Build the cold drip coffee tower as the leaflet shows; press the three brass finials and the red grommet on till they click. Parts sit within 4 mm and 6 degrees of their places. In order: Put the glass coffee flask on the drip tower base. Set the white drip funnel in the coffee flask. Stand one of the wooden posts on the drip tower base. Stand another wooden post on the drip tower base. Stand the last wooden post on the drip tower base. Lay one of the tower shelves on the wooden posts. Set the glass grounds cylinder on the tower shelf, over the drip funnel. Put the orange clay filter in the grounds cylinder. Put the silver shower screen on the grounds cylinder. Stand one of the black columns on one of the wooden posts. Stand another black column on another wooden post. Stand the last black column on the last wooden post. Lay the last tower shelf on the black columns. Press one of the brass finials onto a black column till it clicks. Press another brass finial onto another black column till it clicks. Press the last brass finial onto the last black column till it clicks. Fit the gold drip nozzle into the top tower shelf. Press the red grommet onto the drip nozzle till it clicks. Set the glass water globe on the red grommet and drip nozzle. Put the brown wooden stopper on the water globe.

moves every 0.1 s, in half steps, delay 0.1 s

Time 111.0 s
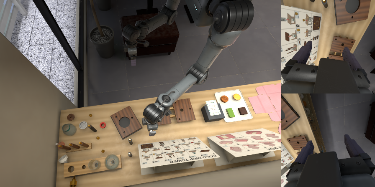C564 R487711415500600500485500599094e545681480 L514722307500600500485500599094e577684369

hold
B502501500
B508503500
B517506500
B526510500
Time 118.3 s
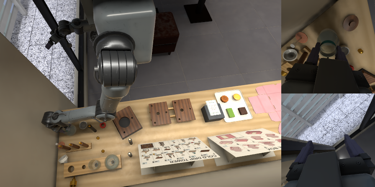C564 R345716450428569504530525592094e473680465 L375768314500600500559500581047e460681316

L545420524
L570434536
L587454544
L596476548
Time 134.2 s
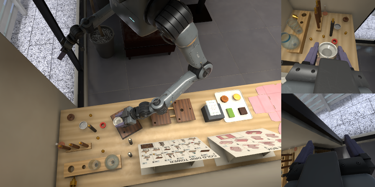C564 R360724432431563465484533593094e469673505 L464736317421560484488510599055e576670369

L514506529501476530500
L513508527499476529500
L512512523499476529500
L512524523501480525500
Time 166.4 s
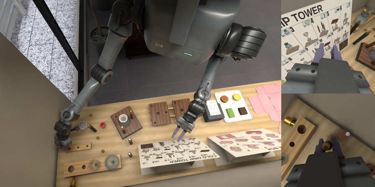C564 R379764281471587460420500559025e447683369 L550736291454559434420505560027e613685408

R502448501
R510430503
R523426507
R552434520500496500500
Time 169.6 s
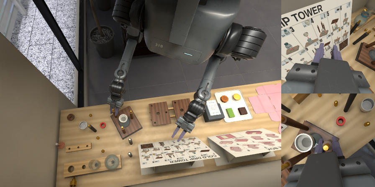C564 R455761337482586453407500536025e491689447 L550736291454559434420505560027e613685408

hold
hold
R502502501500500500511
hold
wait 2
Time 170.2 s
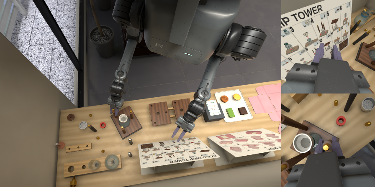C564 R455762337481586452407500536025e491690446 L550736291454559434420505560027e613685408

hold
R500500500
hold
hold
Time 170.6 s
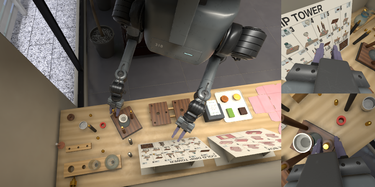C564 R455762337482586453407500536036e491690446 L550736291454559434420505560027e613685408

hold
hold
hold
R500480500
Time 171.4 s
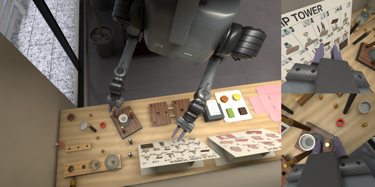C564 R455753337482586452407500536036e491689448 L550736291454559434420505560027e613685408

R498452499
R500454500
R500458500
R500474500
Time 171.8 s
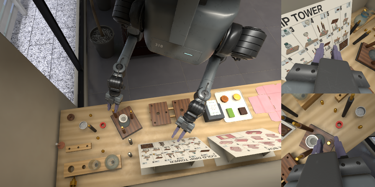C564 R455743337482586452407500536036e492688449 L550736291454559434420505560027e613685408

hold
hold
hold
B496501500
B485504500
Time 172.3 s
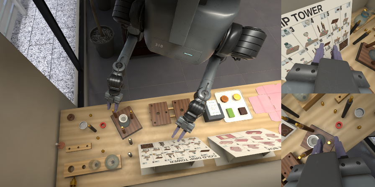C564 R455741337482586452407500536036e492688449 L550736291454559433420505560027e613685408

B470509500
B457513500
R505502506 B451515500
B454514500
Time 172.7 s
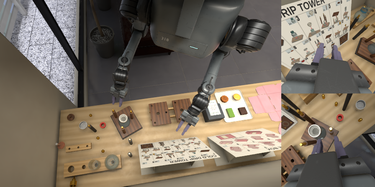C564 R464741348482586453407500536036e500688458 L559736303454559434420505560027e620685417

B463511500
B477507501
B492502501
hold
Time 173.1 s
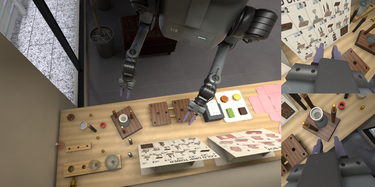C564 R474741361482586453407500536036e510688472 L569736315454559434420505559027e631685431

hold
hold
hold
hold
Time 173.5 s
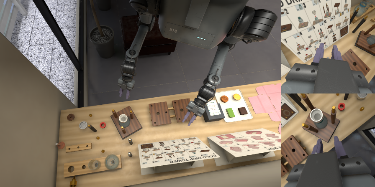C564 R473741359482586452407500536036e510688472 L568736314454559433420505559027e631685431

hold
R520514508497498503500
R538526518495494509490
R533524521493486517500
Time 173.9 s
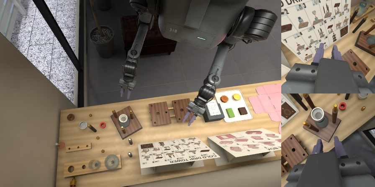C564 R476743360481585451406499535036e509687474 L568735314454559433420505559027e631685431

R520514510489480524500
R515512505485480527500
R519514506484480526500
R521516506485478527500
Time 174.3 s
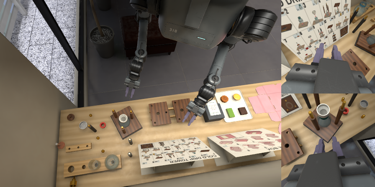C564 R481746363474576441404485522026e506682481 L568736314454559433420505559027e631685431

R523516507485478527500
R527520508485480527500
R530522511485480527500
R532522512485478527500
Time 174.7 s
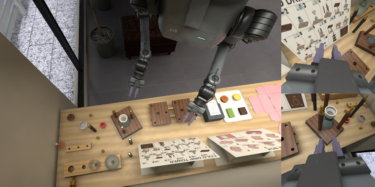C564 R486750365470563429406466509026e506679485 L568736314454559433420505559027e631685431

R532522512485478527500
R532524512484480526500
R534524513484480526500
R534524513485478527500
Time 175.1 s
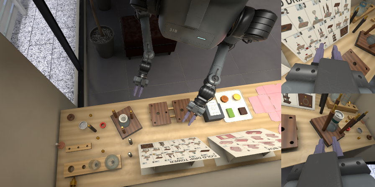C564 R494756367471548417414448500026e505678486 L568736314454559433420505559027e631685431

R534522513488478526500
R533524514487480527500
R535526515487480527500
R537526516487480527500
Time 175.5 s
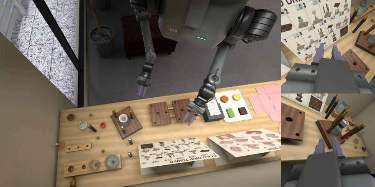C564 R501761370476534409428431493026e503680484 L568736314454559433420505559027e631685431

R535526515487480529500
R539528516489480528500
R539528516489480528500
R537526516489480530500
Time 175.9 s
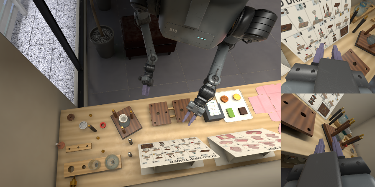C564 R509767374485521403446416490026e503684479 L568736314454559433420505559027e631685431

R537526516489480530500
R535526515489482528500
R534524513489482528500
R532520510487480527500
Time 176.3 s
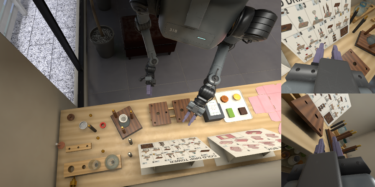C564 R517772377495511401468406492026e504688472 L568736314454559433420505559027e631685431

R529518507487480529500
R526516504489480530500
R525516499489482528500
R536524486492486520500
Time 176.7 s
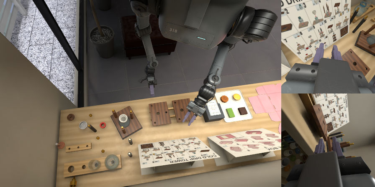C564 R524776379509502400491400497026e504693463 L568736314454559433420505559027e631685431

R547532470496490513500
R540524458498494508500
R522512456
R506504475
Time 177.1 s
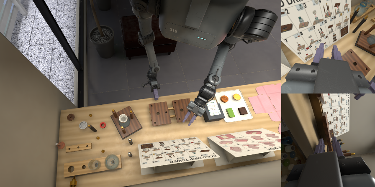C564 R532781372515499401500400501026e509697451 L569735314454559433420505559027e631685431

hold
R500500500
R500500500
hold
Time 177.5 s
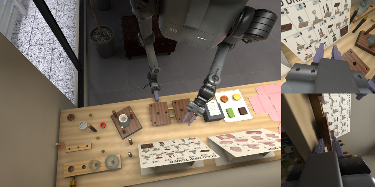C564 R532782370515499401500400501026e510698448 L568736314454559433420505559027e631685431

hold
R501500484
R502500465
R504500459
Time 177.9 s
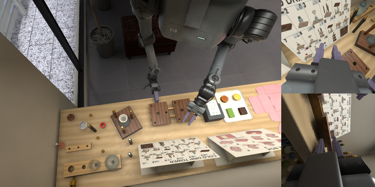C564 R532782367515499401500400501026e510698447 L568736314454559433420505559027e631685431

R505500470
R503500484
hold
hold
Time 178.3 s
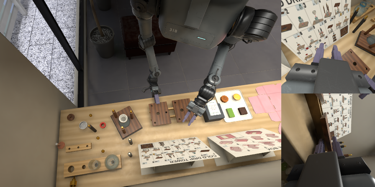C564 R533781361516499401500400501026e510699443 L568736314454559433420505559027e631685431

R499500502500500500474
hold
hold
hold
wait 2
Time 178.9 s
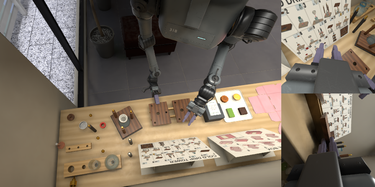C564 R533781362516499401500400501012e510699444 L568736314454559433420505559027e631685431

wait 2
R498472499
R498442499
R499428502
R502430501498500499500
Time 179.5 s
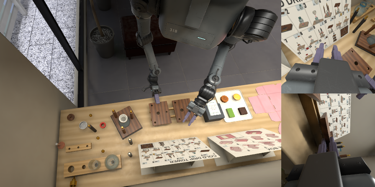C564 R533776362515501401500400499012e504697451 L568736314454559433420505559027e631685431

R503452499
hold
hold
hold
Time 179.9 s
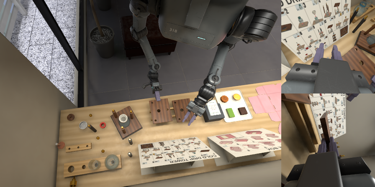C564 R533766362515501401500400499012e497694459 L568736314454559433420505559027e631685431

hold
hold
R500496500498500499500 L500496500
R500486500e504486501 L500486500e500486500
R500472500e504470501 L500474500e500472500
